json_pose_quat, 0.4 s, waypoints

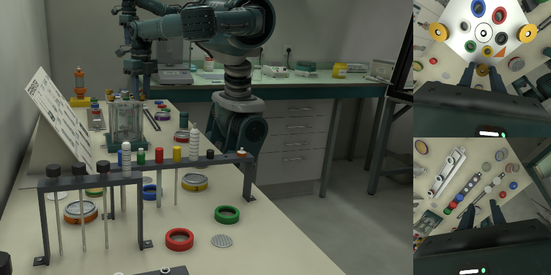R 359 -418 329, 0 0 -100, -53 -85 0, 34. L 392 146 196, 0 0 -100, -84 -54 0, 34. Base. Camera 569 1323 449, -32 -89 -32, -95 32 5
{"right": {"position": [0.359, -0.418, 0.329], "rotation": [0.001, -0.961, 0.277, 0.002], "gripper": 0.034}, "left": {"position": [0.392, 0.146, 0.196], "rotation": [0.001, 0.879, -0.477, 0.002], "gripper": 0.034}, "base": [0.000, 0.000, 0.000]}

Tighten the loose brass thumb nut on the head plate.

{"left": {"position": [0.392, 0.146, 0.202]}}
